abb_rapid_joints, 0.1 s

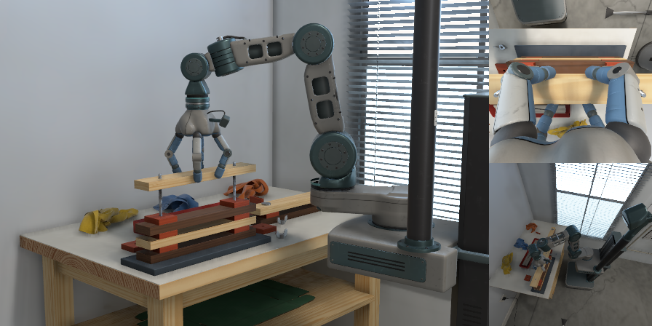R joints -23 -9 3 105 0 72 -8, 498 237 1048, 0 0 -100, 77 64 0, 78, tips 0 -48 157, 48 0 157, 0 48 157, -49 0 157. Torso joints 592. Base. Camera -646 1482 1337, 62 -77 -16, -78 -62 0
MoveAbsJ [-22.5,-8.7,3.1,104.7,-0.3,72.4,-8.2], vmax, fine, tool0;
g_MoveTo 77.6;
Set_thumb [0.0,-48.1,156.6];
Set_index [48.3,0.0,157.0];
Set_middle [0.0,48.5,157.2];
Set_ring [-48.6,0.0,157.4];
Set_torso [591.7];
Set_base [0.0,0.0,0.0];

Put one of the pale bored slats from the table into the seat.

MoveAbsJ [-22.4,-8.9,4.3,108.3,-0.2,67.5,-8.2], vmax, fine, tool0;
g_MoveTo 62.9;
Set_thumb [0.0,-27.5,150.9];
Set_index [15.7,0.0,146.2];
Set_middle [0.0,15.5,145.9];
Set_ring [-15.1,0.0,146.0];
Set_base [0.1,0.0,0.0];
